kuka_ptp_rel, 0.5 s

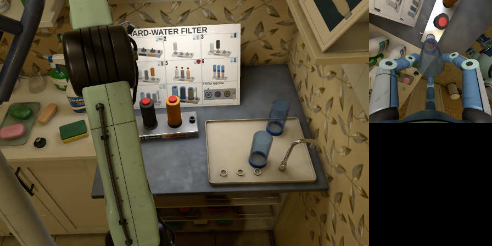R joints -39 20 79 -5 75 -162, 415 318 291, 1 0 -100, -93 -36 -1, 53, tips 0 -34 146, 29 17 146, -31 18 146. Torso joints 280. Base. Camera -166 -179 910, 58 27 -77, 37 -93 -4

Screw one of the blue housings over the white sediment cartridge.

PTP_REL {A1 0.32, A2 1.63, A3 5.27, A4 -0.19, A5 -6.89, A6 0.34}
GRIP(38.2)
SET_middle({middle_x -0.6, middle_y -1.3, middle_z 0.5})
